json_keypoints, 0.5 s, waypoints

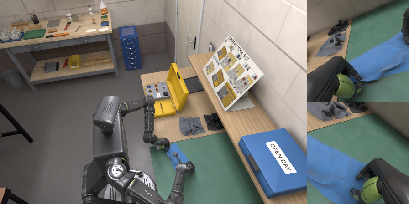R 461 -110 19, -24 15 -96, 93 34 -17, 11, tips 15 28 125, 15 66 126, 7 43 74, -10 41 66, -22 39 60. L 369 62 20, 9 -21 -97, -94 -33 -1, 0, tips 16 -40 123, 16 -54 124, 7 -44 65, -10 -42 58, -21 -41 52. Base. Camera 207 -699 1397, 8 68 -73, 98 -18 -6
{"right": {"points": [489.1, -128.4, 133.9, 446.2, -115.3, 21.5, 475.1, -104.8, 16.0], "thumb": [15.1, 28.3, 124.5], "index": [14.8, 65.7, 125.7], "middle": [6.5, 43.4, 74.3], "ring": [-10.2, 40.6, 66.2], "little": [-21.5, 38.7, 59.8]}, "left": {"points": [359.2, 86.8, 136.5, 360.1, 58.2, 19.6, 378.9, 64.8, 19.8], "thumb": [15.6, -39.6, 123.2], "index": [16.4, -54.4, 124.1], "middle": [6.7, -44.5, 64.9], "ring": [-9.6, -42.3, 58.0], "little": [-21.4, -40.9, 52.2]}, "base": [0.0, 0.0, 0.000]}

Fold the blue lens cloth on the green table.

{"right": {"points": [497.6, -126.6, 144.0, 453.3, -113.4, 31.6, 488.0, -100.8, 25.7], "thumb": [15.1, 23.6, 124.5], "index": [14.7, 70.5, 125.8], "middle": [6.5, 43.5, 74.3], "ring": [-10.2, 40.7, 66.3], "little": [-21.1, 39.2, 59.4]}, "left": {"thumb": [15.7, -42.6, 122.3], "index": [16.6, -51.1, 122.9], "middle": [6.7, -44.5, 64.5], "ring": [-9.7, -42.3, 58.2], "little": [-21.1, -40.9, 52.1]}}
